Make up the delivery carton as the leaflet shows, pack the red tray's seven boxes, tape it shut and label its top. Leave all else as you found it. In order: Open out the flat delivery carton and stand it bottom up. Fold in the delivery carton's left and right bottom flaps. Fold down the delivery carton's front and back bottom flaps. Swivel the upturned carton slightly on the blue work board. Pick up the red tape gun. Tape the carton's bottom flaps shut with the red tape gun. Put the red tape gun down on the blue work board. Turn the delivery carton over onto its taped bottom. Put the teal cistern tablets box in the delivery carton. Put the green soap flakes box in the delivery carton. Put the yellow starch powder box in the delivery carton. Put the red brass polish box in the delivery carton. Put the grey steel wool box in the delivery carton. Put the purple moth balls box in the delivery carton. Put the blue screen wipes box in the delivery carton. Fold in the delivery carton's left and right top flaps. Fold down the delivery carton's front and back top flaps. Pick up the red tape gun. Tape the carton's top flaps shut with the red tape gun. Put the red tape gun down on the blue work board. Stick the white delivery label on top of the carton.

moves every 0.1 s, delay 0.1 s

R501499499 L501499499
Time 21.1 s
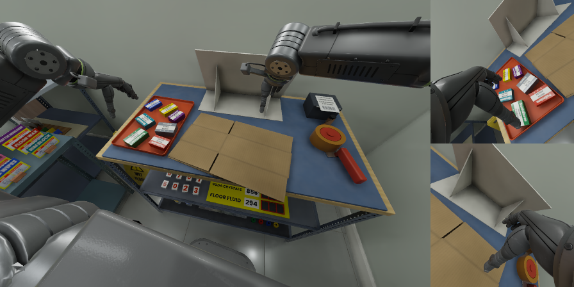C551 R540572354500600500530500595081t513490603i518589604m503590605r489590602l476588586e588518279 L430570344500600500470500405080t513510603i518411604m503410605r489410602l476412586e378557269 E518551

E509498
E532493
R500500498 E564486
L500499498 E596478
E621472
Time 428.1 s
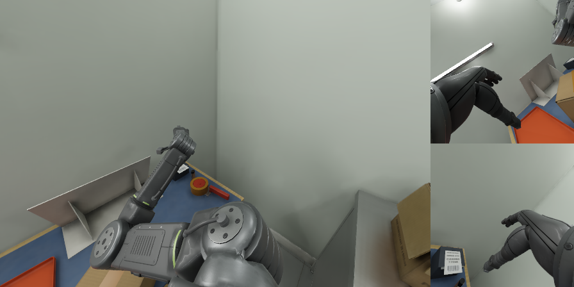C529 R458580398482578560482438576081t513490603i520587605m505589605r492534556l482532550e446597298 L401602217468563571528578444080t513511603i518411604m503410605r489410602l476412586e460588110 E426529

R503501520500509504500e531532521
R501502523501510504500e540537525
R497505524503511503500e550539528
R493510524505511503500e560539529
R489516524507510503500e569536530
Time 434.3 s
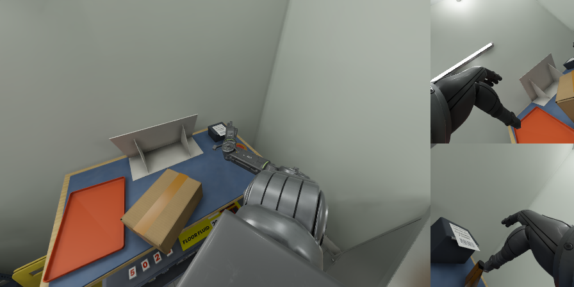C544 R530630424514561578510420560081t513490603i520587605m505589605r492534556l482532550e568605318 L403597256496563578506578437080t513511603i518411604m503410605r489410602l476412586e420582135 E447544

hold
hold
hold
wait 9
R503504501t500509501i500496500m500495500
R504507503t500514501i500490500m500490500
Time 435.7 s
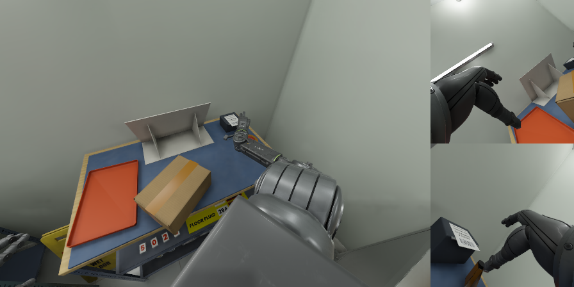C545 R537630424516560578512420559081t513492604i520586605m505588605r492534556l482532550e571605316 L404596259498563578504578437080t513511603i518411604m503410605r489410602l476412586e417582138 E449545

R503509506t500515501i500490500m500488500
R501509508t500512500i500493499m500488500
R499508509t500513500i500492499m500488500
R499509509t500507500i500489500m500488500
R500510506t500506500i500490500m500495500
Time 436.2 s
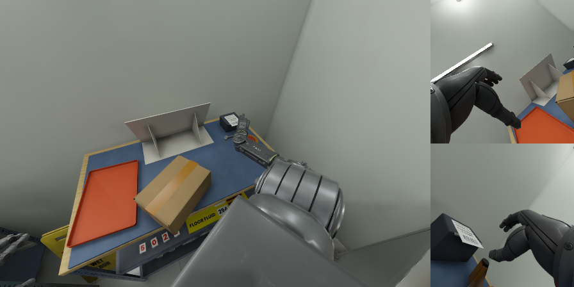C545 R537634427516560578512420559048t513511605i519572605m505571605r492534556l482532550e567606317 L404596259498563578504578437080t513511603i518411604m503410605r489410602l476412586e417582138 E449545

R502512503i500495500m500495500
R503513501501500500500t500503500i500499500m500498500
R504513500t501514497i500494499m500492498r500500498l500500498
R503513500t500502500i500498500m500499500r500500499l500501500
R502513500t500497500i501500500
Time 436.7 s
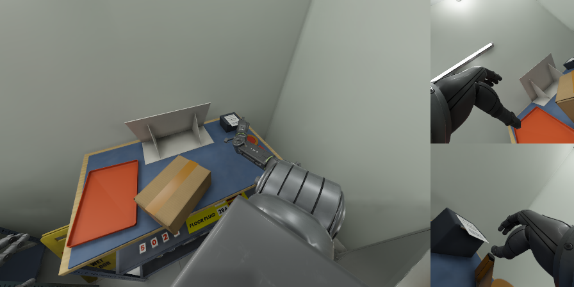C545 R538641429516560578512420558027t513522603i519561605m505562604r492534555l482533549e563608318 L404596259498563578504578437080t513511603i518411604m503410605r489410602l476412586e417582138 E449545

R502513501m500502501r500500501l500500501
R502512502
R502512503
R500511505
R497507510
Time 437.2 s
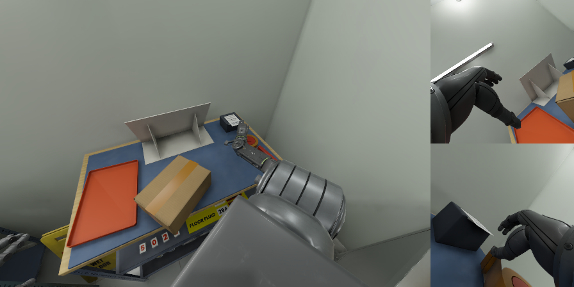C545 R538647430516560579512420558036t513515604i520563605m505564605r492534556l482533550e558610320 L404596259498563578504578437080t513511603i518411604m503410605r489410602l476412586e417582138 E449545

R494503515
R495500512
hold
hold
hold
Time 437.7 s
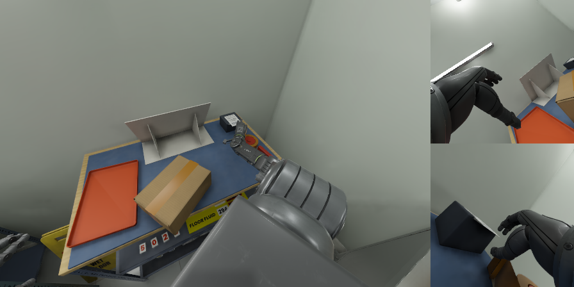C545 R537648435516560578512420559036t513515604i520564605m505564605r492534556l482533550e553609323 L404596259498563578504578437080t513511603i518411604m503410605r489410602l476412586e417582138 E449545

hold
R500499499
hold
hold
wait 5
R497499507
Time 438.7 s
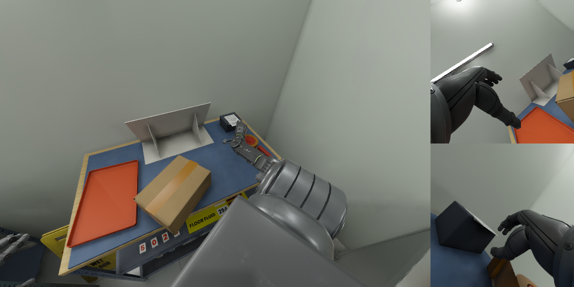C545 R537648435516560578512420559036t513515604i520564605m505564605r492534556l482533550e553609323 L404596259498563578504578437080t513511603i518411604m503410605r489410602l476412586e417582138 E449545

R493499515t500503500i500497500m500497500
R491499519t500505500i500495500m500495500
R491500518i500495500m500495500
R494499511t500504500i500495500m500495500
R498499505t500503500i500495500m500495500
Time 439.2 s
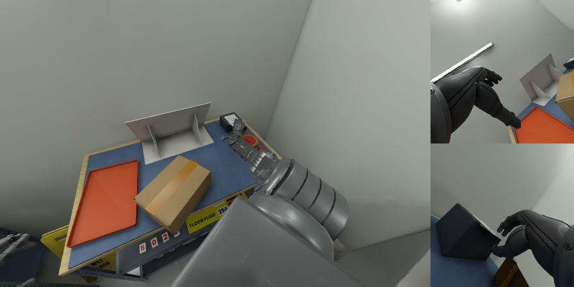C545 R534648441516560578512420558027t513519604i520559605m505559605r492534556l482533550e545607328 L404596259498563578504578437080t513511603i518411604m503410605r489410602l476412586e417582138 E449545

Rt500503500i500495500m500495500
Rt500503500i500495500m500495500
Rt500504500i500495500m500495500
Ri499495500m500495500
Rt499504500i499494500m500495500
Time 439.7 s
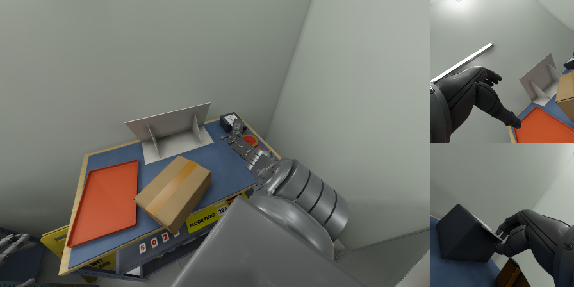C545 R533648442516560578512420559014t513524604i520551606m505551606r492534556l482533550e542606330 L404596259498563578504578437080t513511603i518411604m503410605r489410602l476412586e417582138 E449545

Rt499504500i500499500m500500499
Rt500504500m500500499
Rt500504500
Rt500504500
Rt500504500
Rt500504500
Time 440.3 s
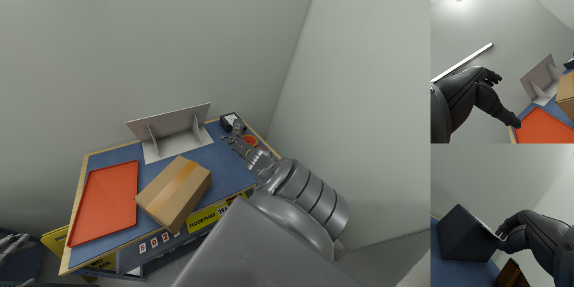C545 R533648442516560578512420559008t513531604i520551606m505551605r492534556l482533550e542606330 L404596259498563578504578437080t513511603i518411604m503410605r489410602l476412586e417582138 E449545

Rt500504500
R501496497
R502492495t500503498i499495498m500498499r500500499
R504486492t501507497i499493498m500495498r500500498l500500498
R506479489t501510496i499493498m500494498r500500497
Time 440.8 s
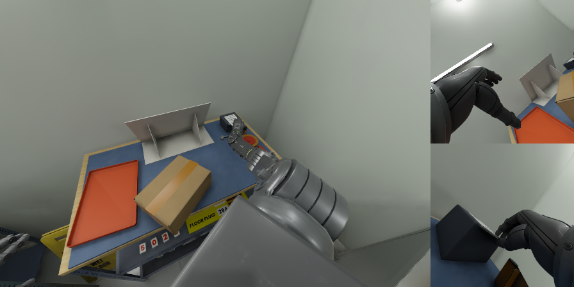C545 R534646441516560578512420559002t513535604i520549605m505550605r492534555l482533550e546607328 L404596259498563578504578437080t513511603i518411604m503410605r489410602l476412586e417582138 E449545

R508465486l501500498
R509451482r500500498l501501498e547493484
R509441479t500506498r500500498e549486486
R508442480i499495498r500500498l500500498e543482490
R505459487r500500498l500500498
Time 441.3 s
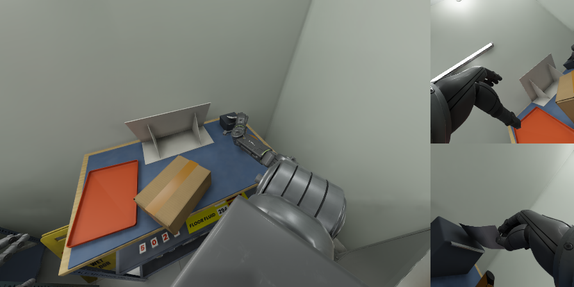C545 R537628435516560578513420559000t514538603i520547605m506548604r492534552l483534547e565603322 L404596259498563578503578437080t513511603i518411604m503410605r489410602l476412586e417582138 E449545

R502479494m499496498r500500498
hold
Rr500501498l500500498
hold
hold
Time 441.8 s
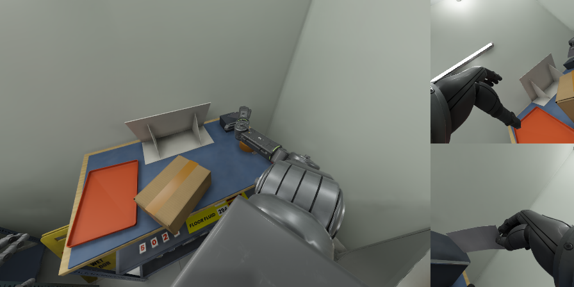C545 R538620432516560578512420559000t513538603i520546605m505548604r492534549l482534544e569602321 L404596259498563578504578437080t513511603i518411604m503410605r489410602l476412586e417582138 E449545

hold
Rt499507497m500497499r499501499l500501499
hold
hold
hold
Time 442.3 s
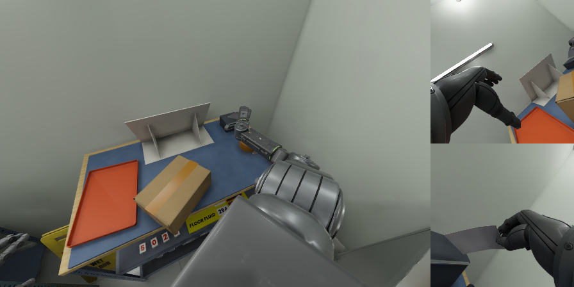C545 R538620432516560578512420559000t513538603i520546605m505548604r491535548l482534543e569602321 L404596259498563578504578437080t513511603i518411604m503410605r489410602l476412586e417582138 E449545

hold
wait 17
Rt499506497m500496498r500501499l500501500
hold
R495493492499495499500
R483480477497484498500
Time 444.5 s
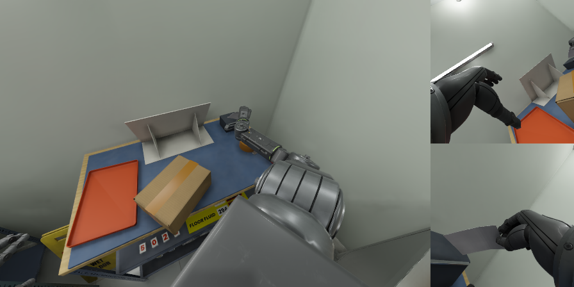C545 R538620432516560578512420559000t513538603i520546605m505548604r491536547l481535543e570601321 L404596259498563578504578437080t513511603i518411604m503410605r489410602l476412586e417582138 E449545

R471468462496473497500
R463462453496466496500e547461483
R460462449496464497500e542460483
R458465449497464497500e534463484
R458469448498464498500e527469484
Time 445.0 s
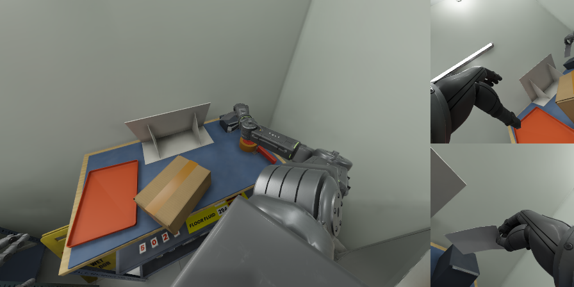C545 R523607415486564575482424562000t513538603i520546604m505548604r491536547l481535543e588586314 L404596259498563578503578437080t513511603i518411604m503410605r489410602l476412586e417582138 E449545

R458472447499463499500e521475485
R459476446501463500500e515484486
R459480444502463502500e510492488
R460485443504464504500
R460492442505464506500
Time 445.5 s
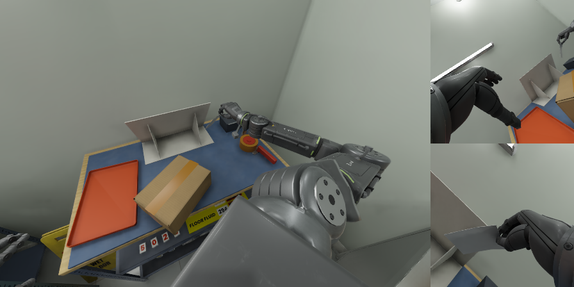C545 R503596390449565557451424543000t513538603i520546604m505548604r491536547l481535543e594580308 L404596259498563578504578437080t513511603i518411604m503410605r489410602l476412586e417582138 E449545

R461498441506464508500
R461504440507465509500
R462507440508465510500
R463507440507465511500
R466505440507465512500e476531503
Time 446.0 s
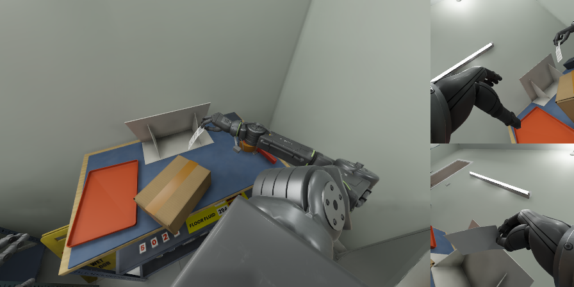C545 R485596363419552527447415506000t513538603i520546604m505548604r491536547l481535543e589594304 L404596259498563578504578437080t513511603i518411604m503410605r489410602l476412586e417582138 E449545

R468503441506465511500t498506498e476525509
R472500441506465511500
R477498442505465510500
R483505445505466508500
R487522453504470507500
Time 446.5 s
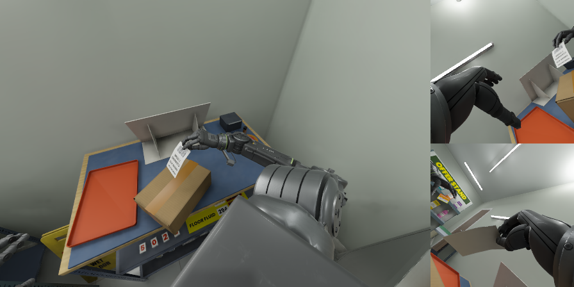C545 R472597336408537485467409475000t512537603i520546604m505548604r491536547l481535543e579603310 L404596259498563578504578437080t513511603i518411604m503410605r489410602l476412586e417582138 E449545

R492535465503478505500
R496535480501487503500
R500531494
R505531504
R508531510
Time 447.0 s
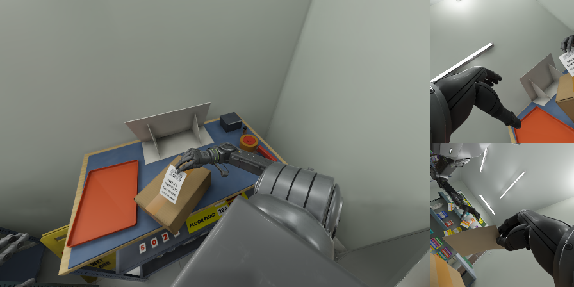C545 R470610324413532463480408466000t512537603i520546604m505548604r491536547l481535543e572608311 L404596259498563578504578437080t513511603i518411604m503410605r489410602l476412586e417582138 E449545

R509531513
R509530513
R509531513
R508528510
R505517506
